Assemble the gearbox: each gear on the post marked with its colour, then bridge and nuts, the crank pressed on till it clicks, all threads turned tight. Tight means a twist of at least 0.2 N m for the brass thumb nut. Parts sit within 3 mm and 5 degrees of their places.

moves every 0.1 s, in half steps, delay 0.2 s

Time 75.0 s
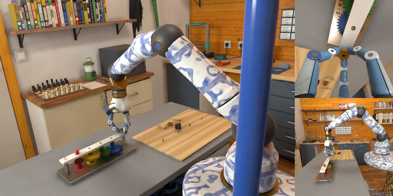C519 R466615497499600500455500589022t500481646i516508646m484509646e511520443

R497502503500610500500e490486455
R497502505500610500500
R497502505500610500500
R497502505500610500500
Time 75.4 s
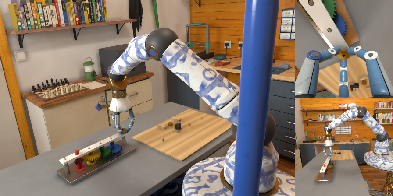C519 R466615497500600500536500593022t500481646i516509646m483509646e507522439

R499502503500610500500
R497502503500610500500
R497502503500612500500t500506498i491496496m509494496
R497502503500612500500t500502499i497499499m503498499e485498454
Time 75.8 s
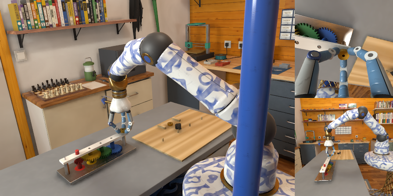C519 R466615497499600500593500536022t500481646i515509646m483509646e503525435

R497502505500596500500t500499500i501500500m499500500
R497502505500516500500t500499500i501501500m499500500
R497500503499434498500t500498500i501501500m498500500
R497500503501396497500t500497500i502501500m498501500
